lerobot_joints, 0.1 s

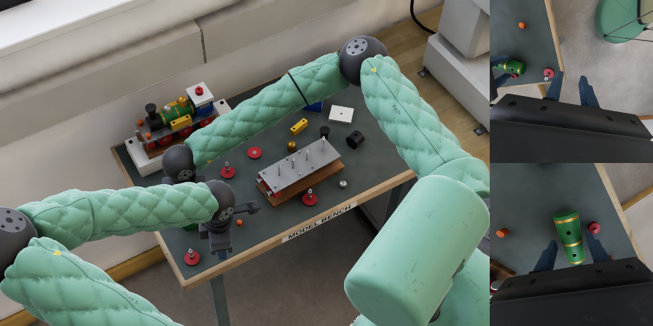R joints 86 28 -110 96 -97 69 -71, 769 -45 42, 0 0 -100, 63 77 0, 56. L joints 115 21 -130 127 92 -53 151, 556 12 173, 1 0 -100, -82 58 -1, 31. Torso joints 804. Base. Camera -73 438 1552, 45 -37 -81, -67 -74 -4
{"right_j1.pos": 85.8, "right_j2.pos": 28.2, "right_j3.pos": -109.8, "right_j4.pos": 95.9, "right_j5.pos": -96.8, "right_j6.pos": 68.6, "right_j7.pos": -71.0, "right_grip.pos": 51, "left_j1.pos": 115.1, "left_j2.pos": 21.3, "left_j3.pos": -129.8, "left_j4.pos": 126.6, "left_j5.pos": 91.8, "left_j6.pos": -52.7, "left_j7.pos": 151.3, "left_grip.pos": 28, "t1.pos": 803.6, "forward.pos": 0.0, "left.pos": 0.0, "turn_left.pos": 0.0}

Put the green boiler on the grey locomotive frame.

{"right_j1.pos": 85.0, "right_j2.pos": 28.0, "right_j3.pos": -110.0, "right_j4.pos": 95.3, "right_j5.pos": -97.4, "right_j6.pos": 68.0, "right_j7.pos": -71.2, "right_grip.pos": 51, "left_j1.pos": 115.1, "left_j2.pos": 21.3, "left_j3.pos": -129.8, "left_j4.pos": 126.7, "left_j5.pos": 91.8, "left_j6.pos": -52.7, "left_j7.pos": 151.4, "left_grip.pos": 28, "t1.pos": 803.7, "forward.pos": 0.0, "left.pos": 0.0, "turn_left.pos": 0.0}
